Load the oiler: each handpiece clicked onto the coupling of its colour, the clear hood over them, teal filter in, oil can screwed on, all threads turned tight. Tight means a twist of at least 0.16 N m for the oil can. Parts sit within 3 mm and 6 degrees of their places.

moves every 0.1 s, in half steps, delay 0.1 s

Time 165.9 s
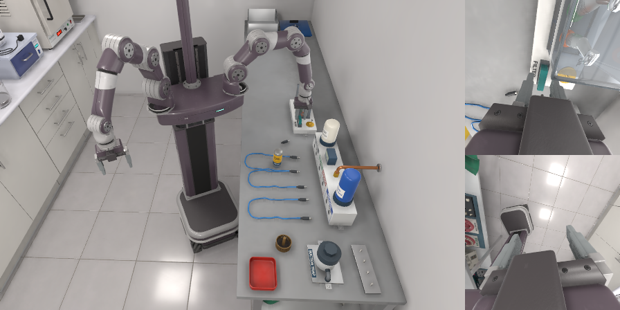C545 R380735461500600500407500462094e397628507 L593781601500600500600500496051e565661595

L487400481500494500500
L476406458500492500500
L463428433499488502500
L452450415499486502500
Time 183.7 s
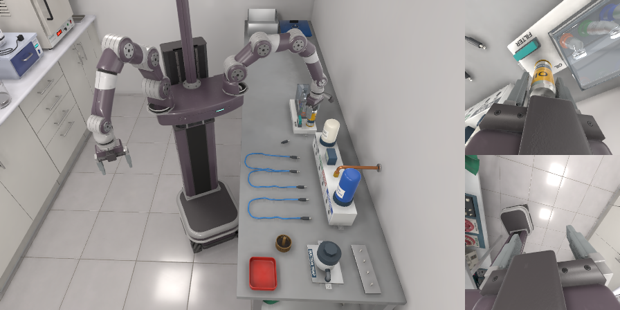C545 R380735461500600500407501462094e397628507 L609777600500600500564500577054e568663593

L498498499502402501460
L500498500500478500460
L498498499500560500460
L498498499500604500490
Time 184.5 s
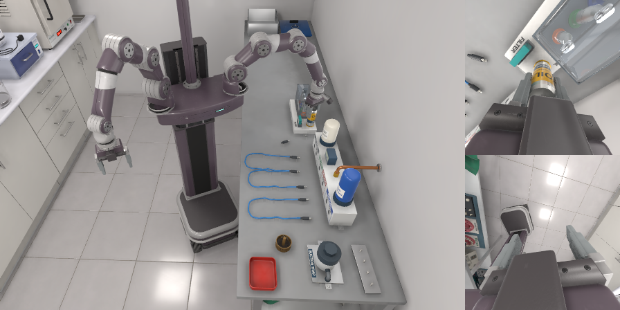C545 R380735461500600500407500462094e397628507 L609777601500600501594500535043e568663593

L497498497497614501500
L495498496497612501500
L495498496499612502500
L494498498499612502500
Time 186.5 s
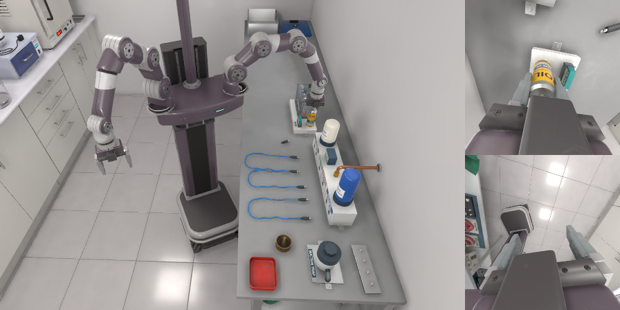C545 R380735461500600500407501462094e397628507 L609777600500600499400500508043e568663593

L495498503502542501500
L495498503502568501500
L495498503502594501500
L495498503500608500500
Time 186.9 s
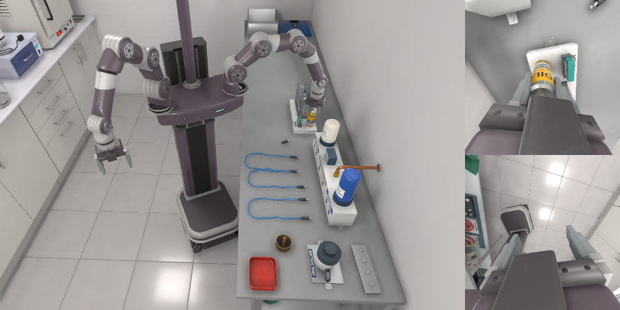C545 R380735461500600500407501462094e397628507 L609777600500600500417500556043e568663593

L497498503500606500500
L497498503500568500500
L497498501500526500500
hold
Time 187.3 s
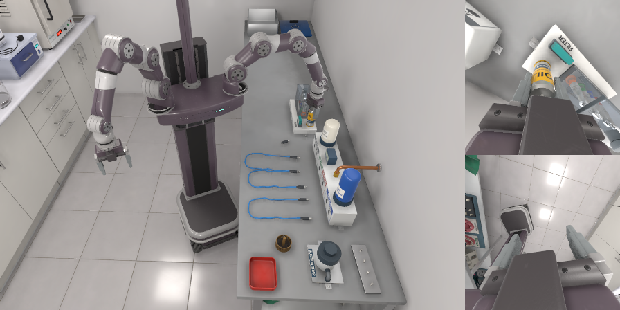C545 R380735461500600500407501462094e397628507 L609777600500600500455500589043e568664593

L497498501
L497498501500492500511
L497498501500454500500
L497498501500412500500
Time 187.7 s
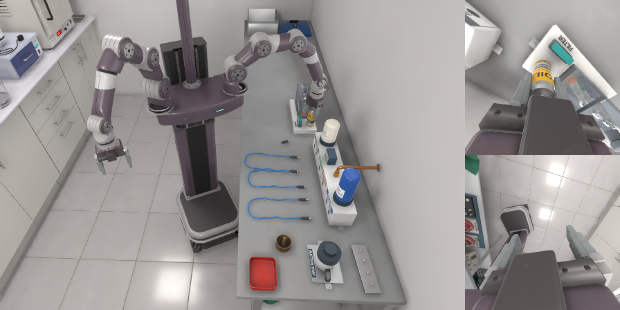C545 R380735461500600500407501462094e397628507 L609777600500600500444500583054e568664593

L497498501502392501500
L497498501502388501500
L500498500501386498500
L500498500501386498500
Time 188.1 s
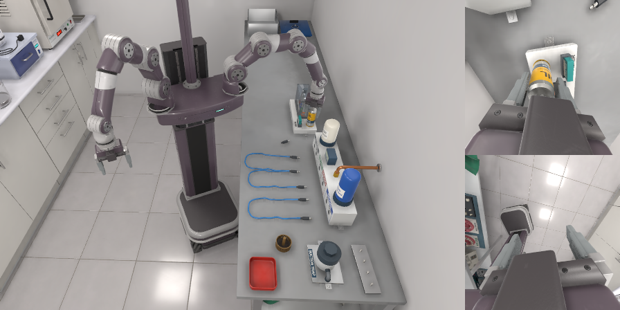C545 R380735461500600500407501462094e397628507 L608777600500600500404500527054e568663593

L498498499500388500500
L498498499500388500500
L497498501500386500500
L497498501500386500500
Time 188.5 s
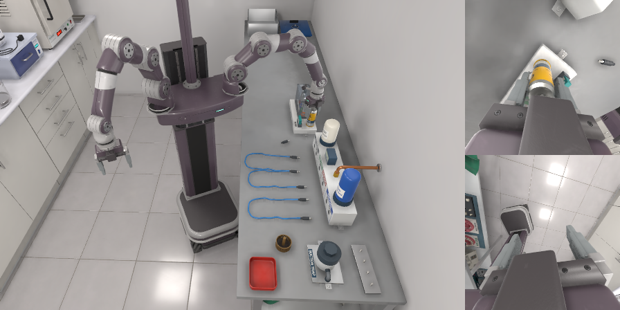C545 R380735461500600500407501462094e397628507 L609777600500600500414500449054e568663593

L497498501500388500500
L498498499500388500500
L498498499500388500500
L498498499500386500500
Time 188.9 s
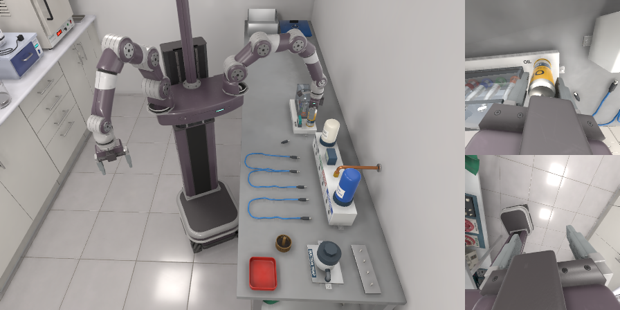C545 R380735461500600500407501462094e397628507 L608777600500600500479500402054e568663593

L500498500500386500500
L499498502500386500500
L497498501500388500500
L497498501500388500500
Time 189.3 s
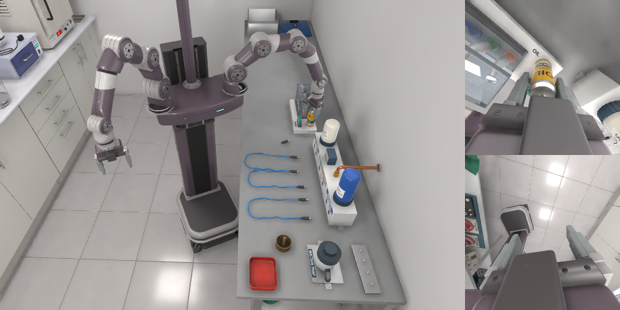C545 R380735461500600500407501462094e397628507 L608777600500600500565500424054e568663593

L498498499501388498500
L500498500501386498500
L498498499500386500500
L497498501500386500500
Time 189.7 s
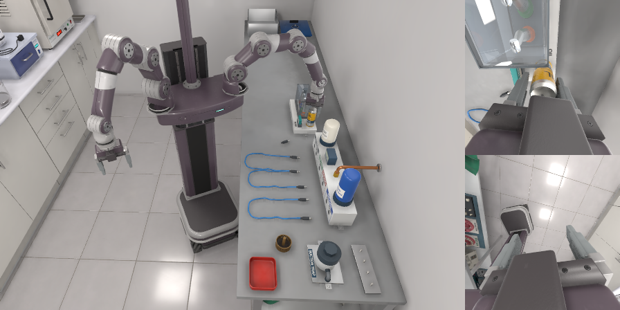C545 R380735461501600500407501462094e397628507 L608777600500600500600500495054e568663593

L499498502500388500500
L500498500500388500500
L498498499500388500500
L498500499501386498500
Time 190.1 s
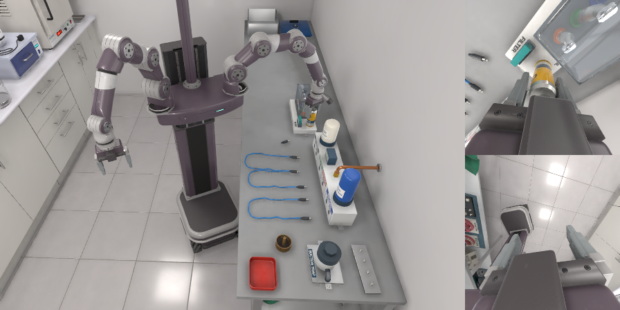C545 R380735461500600500407501462094e397628507 L609777600500600500579500562054e568664593

L497498501503386499500
L497498501500402500460
L498498499500478500460
L498500499500560500460
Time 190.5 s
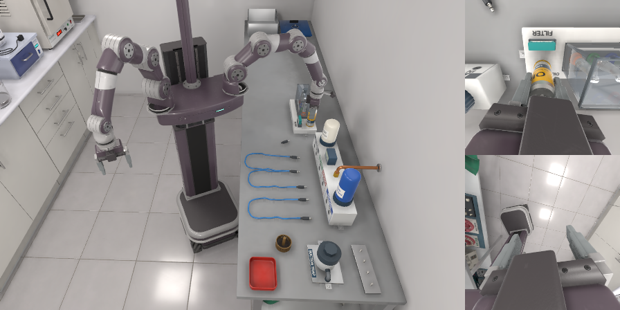C545 R380735461500600500407501462094e397628507 L609777600500600500519500598043e568663593

L498500499500604500490
L498500499500614500490
L496500499500616500490
L496500499500616500500
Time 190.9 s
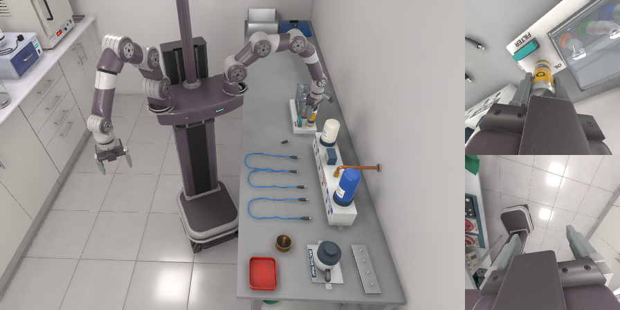C545 R380735461500600500407501462094e397628507 L609777601500600500585500553043e568664593

L497500497500614500500
L497500497500614500500
L495500496500614500500
L495500496499614502500
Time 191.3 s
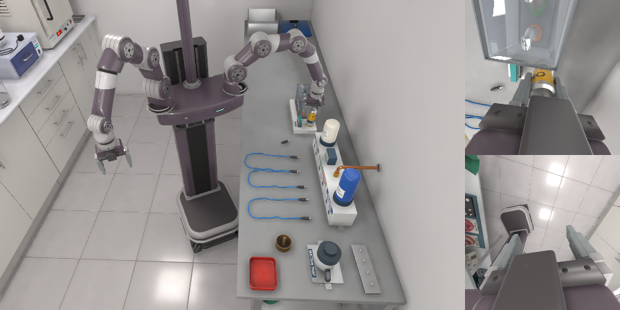C545 R380735461500600500407500462094e397628507 L609777601500600500599500484043e568664593

L494500498499614502500
L492500498499608502500
L492500498499584502500
L492500498499556502500
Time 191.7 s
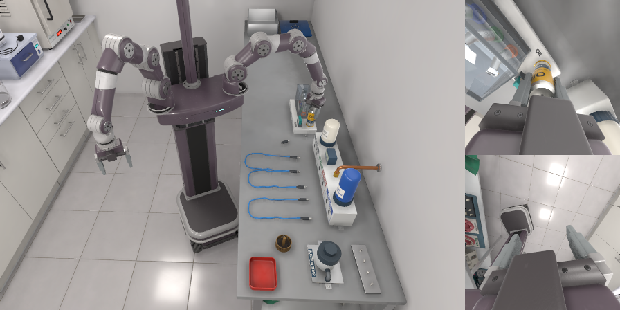C545 R380735461500600500407500462094e397628507 L609777600501600500559500419043e568664593

L492498498499542502500
L492498498499538502500
L492500499499538502500
L492500499499542502500
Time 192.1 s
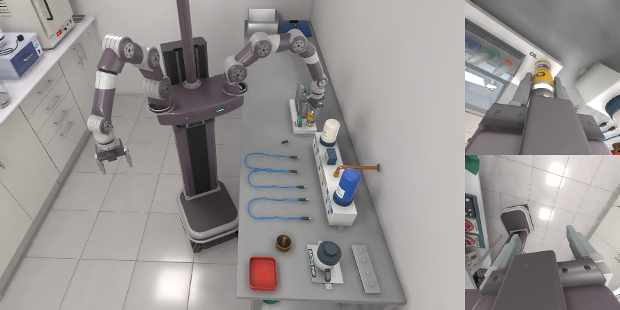C545 R380735461500600500407500462094e397628507 L609777600501600500528500404043e568664593

L492500499499568502500
L492500499499596502500
L492500499499610502500
L492500499499612502500
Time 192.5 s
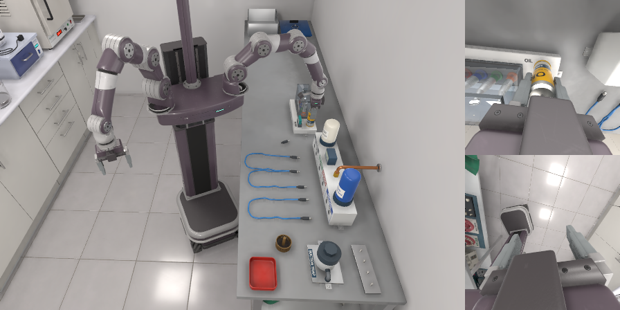C545 R380735461500600500407500462094e397628507 L609777600501600500468500405043e568664593

L491500501499612502500
L491500501499614502500
L493500502500614500500
L493500502500614500500
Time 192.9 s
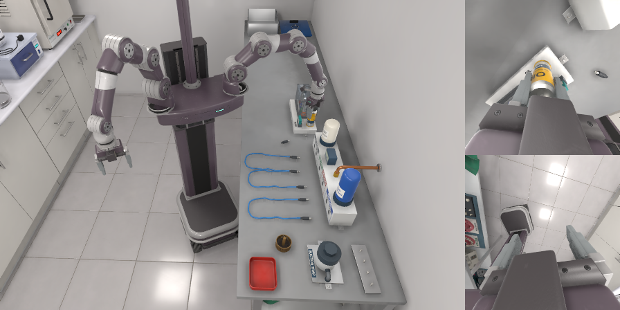C545 R380735461500600500407501462094e397628507 L609777600501600500414500450043e568664593

L493500502500614500500
L495500503500614500500
L495500503500614500500
L495500503500614500500
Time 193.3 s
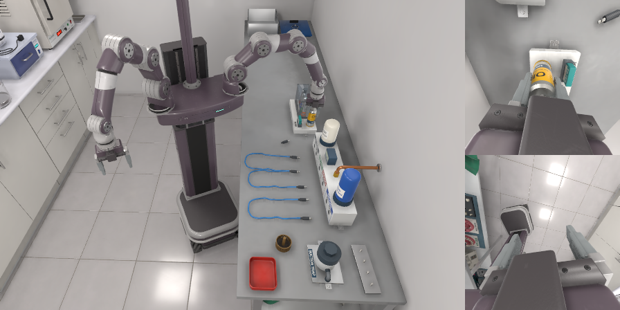C545 R380735461500600500407501462094e397628507 L609778600500600500404500529043e568664593

L495500503500612500500
L497500503500606500500
L497500503500568500500
L497500501500528500500
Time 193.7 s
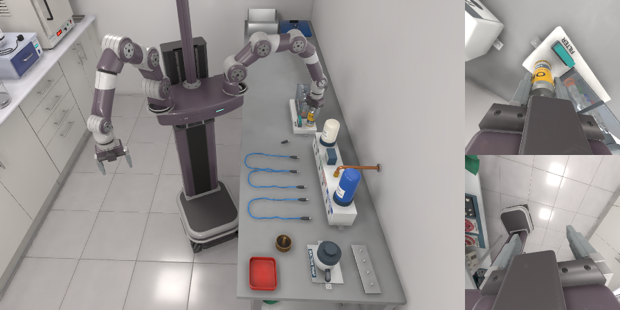C545 R380735461500600500407501462094e397628507 L609778600500600500453500588043e568664593

hold
hold
L497498501500458500511
L497498501500416500500
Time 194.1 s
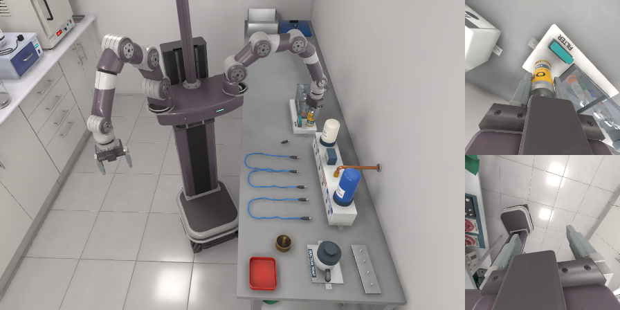C545 R380735461501600500407501462094e397628507 L609778600500600500453500588046e568664593

L499498502500398500500
L499498502502398501500
L500498500502398501500
L498498499500398500500
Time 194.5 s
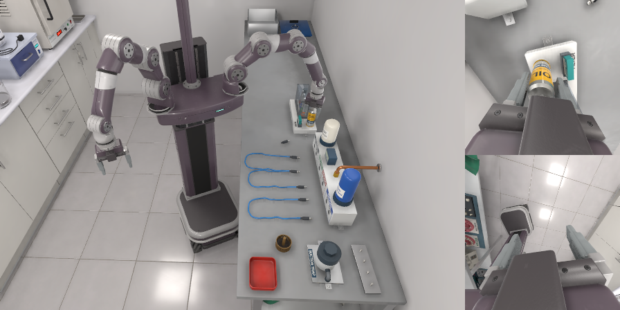C545 R380735461501600500407501462094e397628507 L609778600500600500406500535054e568664593

L498498499500398500500
L497498501500398500500
L499498502500398500500
L497498501500398500500
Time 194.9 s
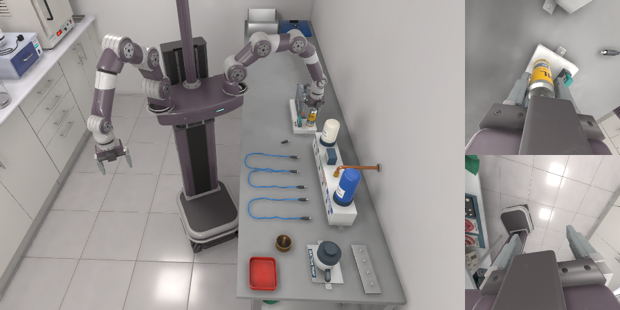C545 R380735461500600500407501462094e397628507 L608778600500600500407500463054e568664593

L498498499500398500500
L498498499500398500500
L500498500500398500500
L500498500502410501460
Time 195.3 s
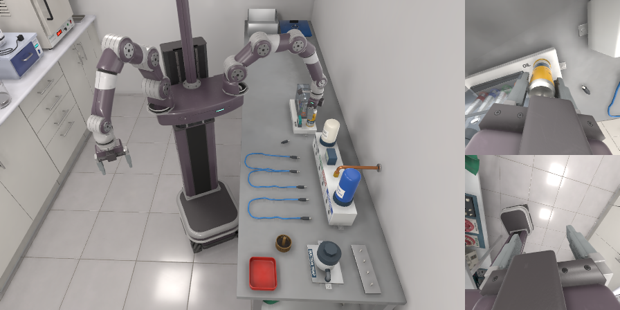C545 R380735461500600500407501462094e397628507 L609778600500600500465500406054e568664593

L497500501500470500460
L496500499500536500460
L496500499500570500490
L496500499500578500490
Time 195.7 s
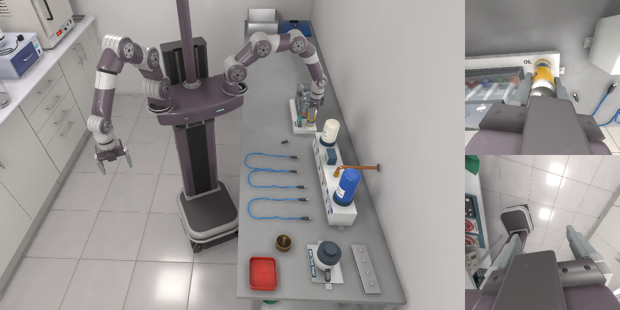C545 R380735461500600500407501462094e397628507 L609778600500600500458500409043e568664593

L496500499500580500490
L496500499500578500500
L496500499500568500500
L496500499500556500500
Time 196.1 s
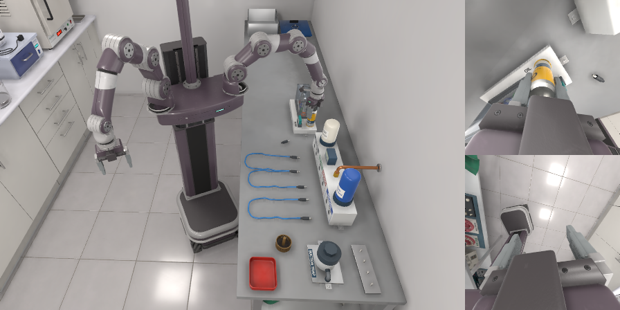C545 R380735461500600500407501462094e397628507 L609778600500600500421500438043e568664593

L496500499500552500500
L496500499500550500500
L496500499500550500500
L494500498500550500500
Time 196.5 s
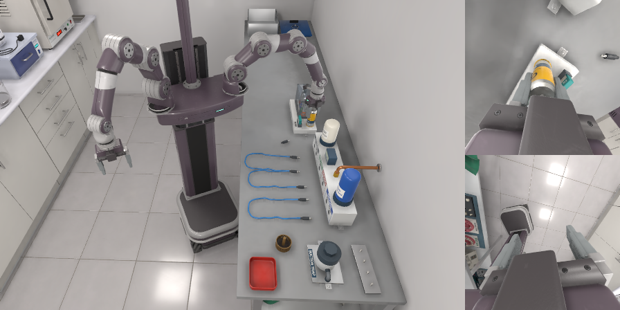C545 R380735461500600500407501462094e397628507 L609778600500600500405500470043e568664593

L494500498500550500500
L494500498499550502500
L494500498499550502500
L494500498499550502500
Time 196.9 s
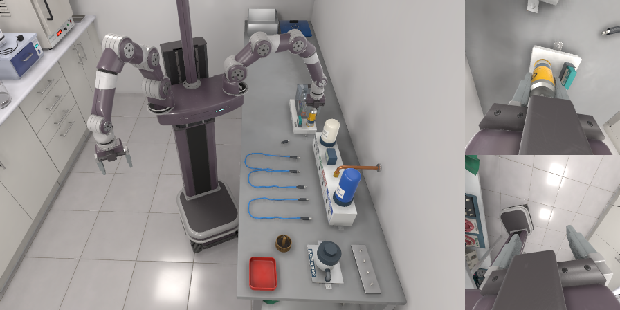C545 R380735461500600500407500462094e397628507 L609778600500600500400500505043e568664593

L494500498499550502500
L494500498499550502500
L494500498499550502500
L494500498499550502500
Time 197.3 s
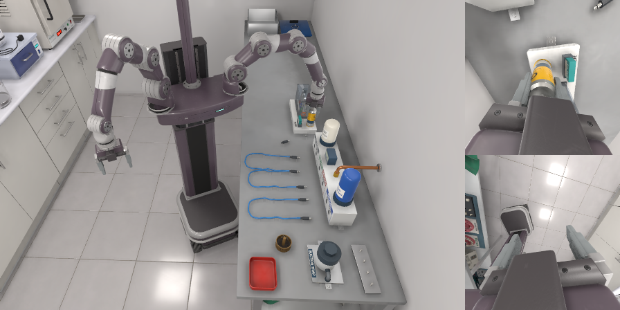C545 R380735461500600500407501462094e397628507 L609778600501600500409500542043e568664593

L494500498499550502500
L498498499500488500500
hold
hold
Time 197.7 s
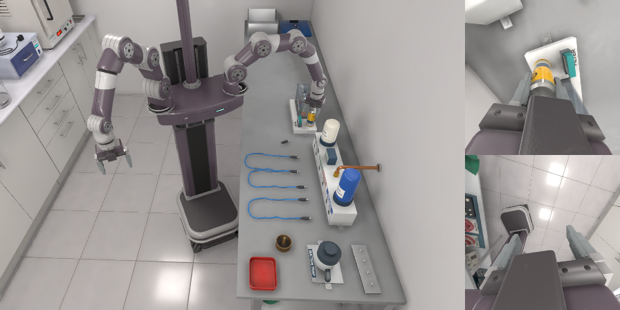C545 R380735461500600500407501462094e397628507 L609778600501600500412500547043e568664593

hold
hold
L498498499500516500500
L498498499500530500500
L498498499500526500500
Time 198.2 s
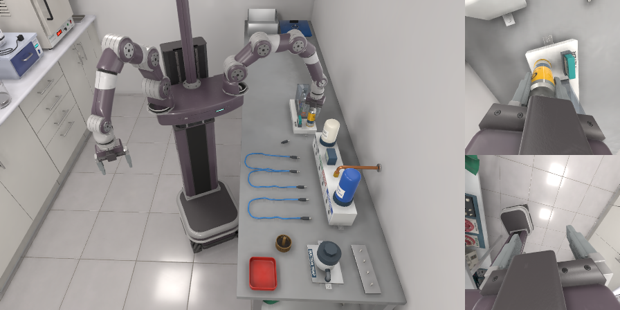C545 R380735461500600500407501462094e397628507 L609778600501600500414500552043e568664593

hold
hold
L498498499500502500515
hold
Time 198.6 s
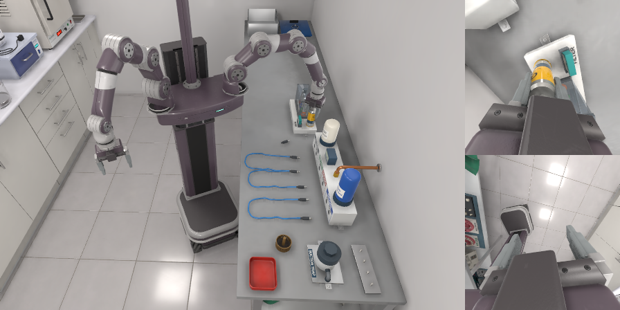C545 R380735461500600500407501462094e397628507 L609778600501600500418500558043e568664593

hold
hold
L497494501
L497476501
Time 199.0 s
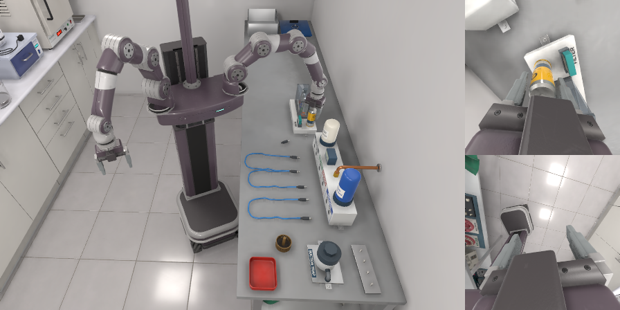C545 R380735461500600500407501462094e397628507 L609778600501600500419500558058e568664593

L497454501
L497424501
L492404499
L474394496
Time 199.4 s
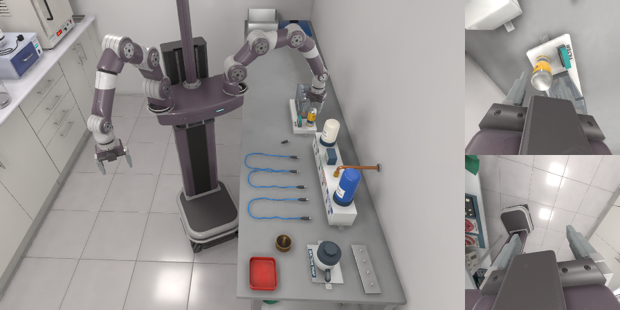C545 R380735461500600500407500462094e397628507 L609766600501600500419501558058e565657593

L452400493
L428418489
L410442485
L410466485499500504500
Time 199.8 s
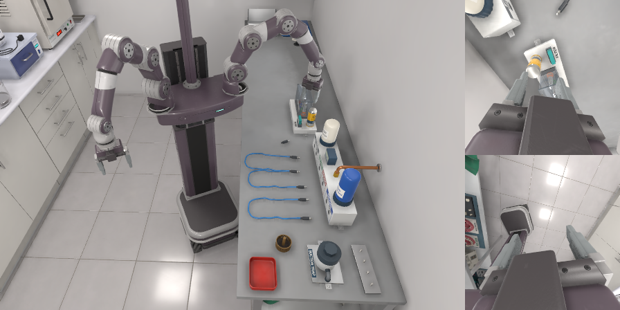C545 R380735461500600500407500462094e397628507 L598748598502600501419501558058e554640590

L420482486
L440492491
L458498494
L478500497
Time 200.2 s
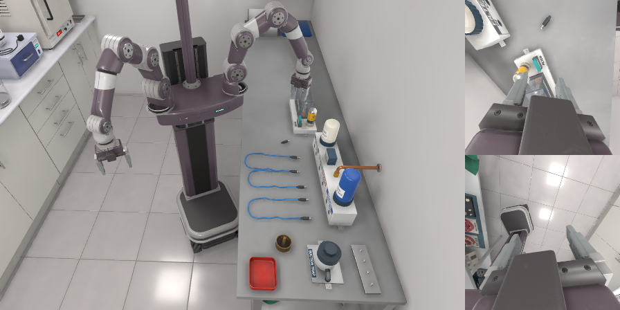C545 R379735461500600500407501462094e397628507 L583744596501600500419500558058e542631588

hold
hold
hold
hold
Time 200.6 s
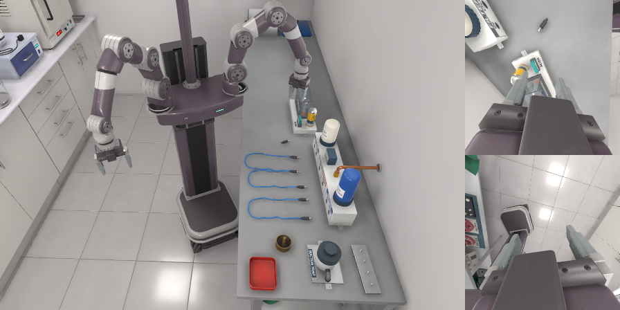C545 R379735461501600500407501462094e397628507 L582744595500600500419500558058e541631588

hold
hold
hold
hold
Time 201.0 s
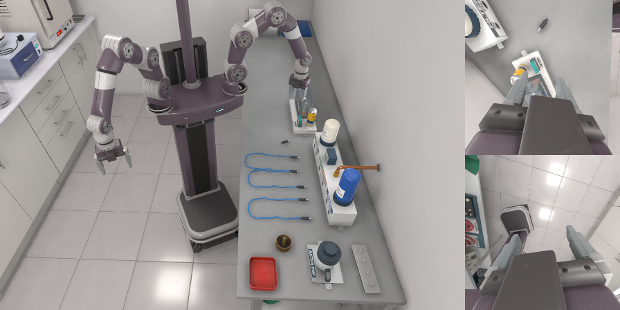C545 R379735461501600500407501462094e397628507 L582744595500600500419500558058e541631588

hold
hold
hold
hold
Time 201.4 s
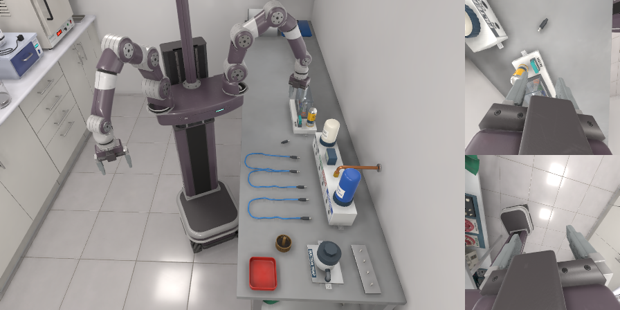C545 R379735461501600500407501462094e397628507 L582744595500600500419500558058e541631588

done
